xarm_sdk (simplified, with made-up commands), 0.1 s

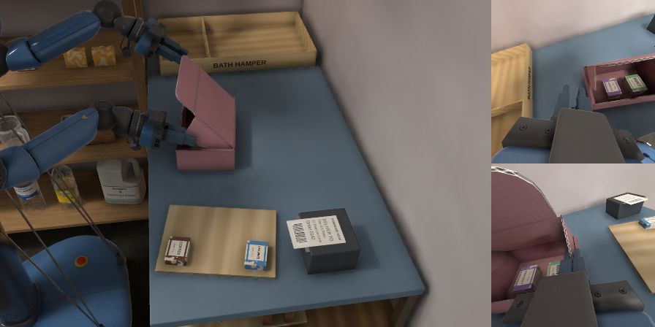R 501 -81 104, 92 -26 -29, -28 -96 -2, 6. L 525 187 180, 80 -25 -54, -45 -85 -29, 17. Base. Camera 388 -1003 902, 19 69 -69, 97 -25 2
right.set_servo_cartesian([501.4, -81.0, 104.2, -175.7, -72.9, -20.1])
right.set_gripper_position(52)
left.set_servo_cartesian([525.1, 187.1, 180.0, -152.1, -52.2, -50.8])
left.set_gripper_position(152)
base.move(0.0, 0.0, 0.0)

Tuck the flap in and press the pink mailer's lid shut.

right.set_servo_cartesian([501.6, -81.0, 104.0, -175.5, -72.9, -20.3])
right.set_gripper_position(0)
left.set_servo_cartesian([526.7, 181.9, 214.3, -147.2, -45.8, -60.0])
left.set_gripper_position(405)
base.move(0.1, 0.2, 0.0)
